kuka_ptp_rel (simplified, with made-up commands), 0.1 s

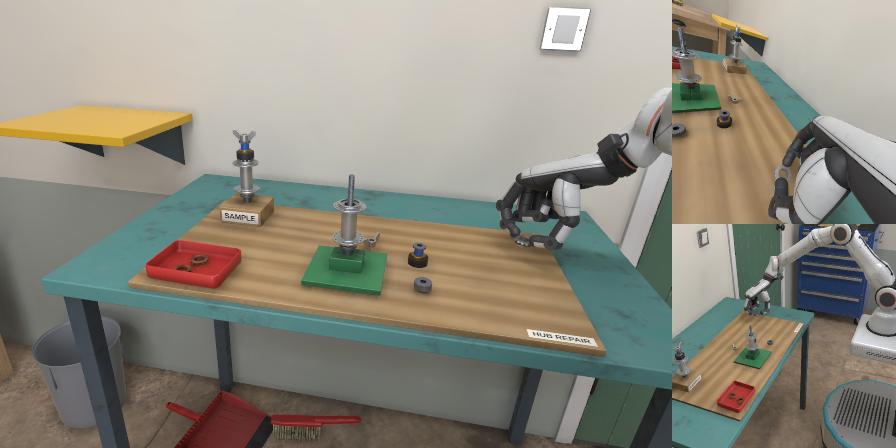R joints 6 38 88 38 56 -92, 709 88 50, -15 20 -97, 76 66 1, 11, tips 25 44 155, 26 88 156, 9 64 89, -14 61 80, -31 60 72. Torso joints 445. Base. Camera -74 291 401, 90 17 -41, 20 -98 4

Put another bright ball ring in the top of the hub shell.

PTP_REL {A1 -1.50, A2 -2.25, A3 1.47, A4 -0.25, A5 -0.55, A6 2.05}
GRIP(0.0)
SET_thumb({thumb_x 0.1, thumb_y 1.1, thumb_z -0.4})
SET_index({index_x 0.0, index_y -1.8, index_z -1.2})
